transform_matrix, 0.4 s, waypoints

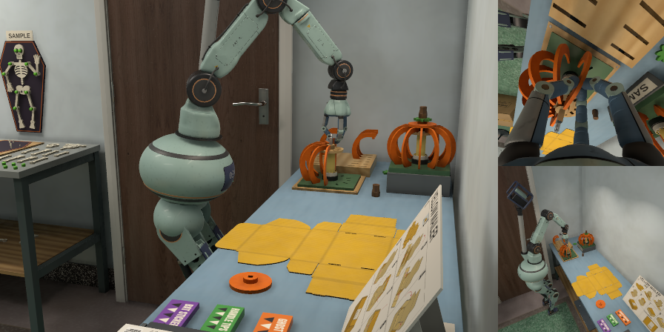R 427 130 924, -4 -1 -100, 98 -18 -4, 1, tips 0 -11 146, 6 5 144, -6 5 144. Base. Camera 447 -1857 1307, -16 96 -24, 99 17 -1
matrix: 0.175 0.984 -0.042 0.427 0.984 -0.176 -0.009 0.130 -0.017 -0.040 -0.999 0.924; gripper: 0.001; thumb: 0.000 -0.011 0.146; index: 0.006 0.005 0.144; middle: -0.006 0.005 0.144
base: 0.000 0.000 0.000

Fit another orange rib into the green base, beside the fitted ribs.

matrix: 0.175 0.984 -0.041 0.427 0.984 -0.176 -0.009 0.130 -0.016 -0.039 -0.999 0.915; gripper: 0.010; thumb: 0.000 0.012 0.132; index: -0.005 -0.013 0.132; middle: 0.004 -0.011 0.134
